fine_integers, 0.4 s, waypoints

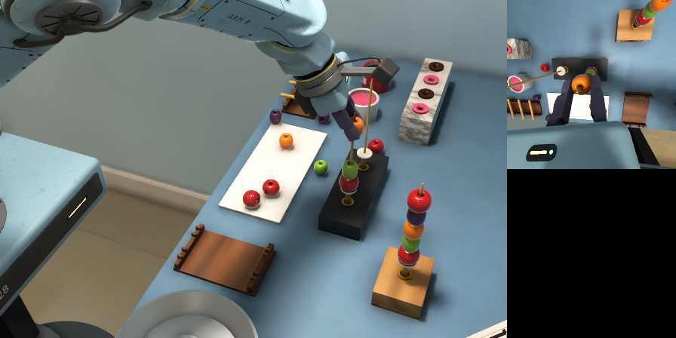R 576 317 199, 47 10 -88, 20 -98 0, 26. Camera 739 -334 740, -33 66 -68, 91 40 -5
57572,31679,19872,-29774,-2998,-7581,2624

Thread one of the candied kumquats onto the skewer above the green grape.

57388,31661,14210,-29766,-3022,-7581,2271
